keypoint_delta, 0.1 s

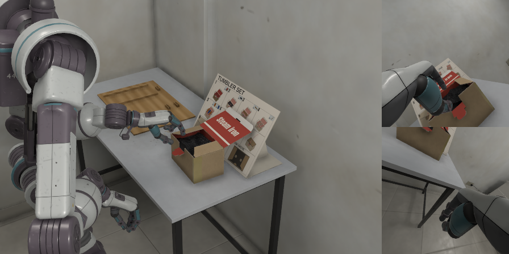R -252 1243 1357, 1 100 0, 100 -1 8, 0, tips 18 49 150, 33 65 156, 5 65 155. L -73 1025 1621, 56 81 17, -80 58 -15, 21, tips 21 -29 153, 22 -87 155, 9 -54 93. Base. Camera 1926, -1 52 86, 100 1 0

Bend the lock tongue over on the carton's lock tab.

R500500500501500500501500500t504523491i497484492m501492495 L487520482506495515506484528t500500500i500500500m499500500 B500500500
